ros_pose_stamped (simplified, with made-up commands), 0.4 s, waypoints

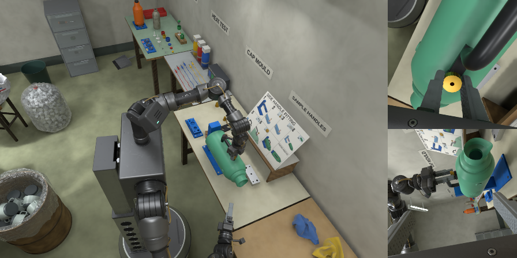R 443 -186 238, 36 93 0, 0 0 -100, 110. L 546 129 250, 0 0 -100, 84 55 0, 24. Base. Camera 145 -686 1505, 12 64 -76, 99 -15 3
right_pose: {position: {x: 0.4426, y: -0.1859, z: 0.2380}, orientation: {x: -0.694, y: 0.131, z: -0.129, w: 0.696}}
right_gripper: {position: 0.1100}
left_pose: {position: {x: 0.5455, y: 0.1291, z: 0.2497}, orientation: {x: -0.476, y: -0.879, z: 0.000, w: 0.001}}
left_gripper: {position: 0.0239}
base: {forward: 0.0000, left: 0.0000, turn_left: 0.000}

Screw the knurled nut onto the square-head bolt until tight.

right_pose: {position: {x: 0.4426, y: -0.1862, z: 0.2378}, orientation: {x: -0.693, y: 0.132, z: -0.128, w: 0.697}}
left_pose: {position: {x: 0.5446, y: 0.1283, z: 0.2496}, orientation: {x: -0.797, y: -0.604, z: -0.001, w: 0.001}}
left_gripper: {position: 0.0118}
